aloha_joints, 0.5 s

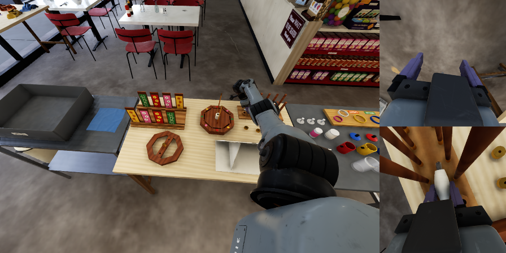R joints 2 57 43 26 -36 -86 145, 78 -853 30, -57 -6 -82, -11 99 0, 34. L joints -23 6 -16 131 -2 -108 19, 273 168 50, 0 0 -100, 0 -100 0, 94. Torso joints 458. Base. Head -66 55. Camera 190 -66 781, 24 -52 -82, -91 -41 0
[-0.402, 0.110, -0.281, 2.295, -0.037, -1.879, 0.336, 1.00, 0.042, 0.987, 0.754, 0.449, -0.629, -1.494, 2.527, 0.37, 0.458, 0.000, 0.000, 0.000, -1.149, 0.958]

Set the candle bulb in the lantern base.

[-0.433, 0.163, -0.302, 2.323, -0.048, -1.798, 0.388, 1.00, 0.021, 0.982, 0.804, 0.498, -0.687, -1.540, 2.565, 0.32, 0.458, 0.000, 0.000, 0.000, -1.149, 0.958]
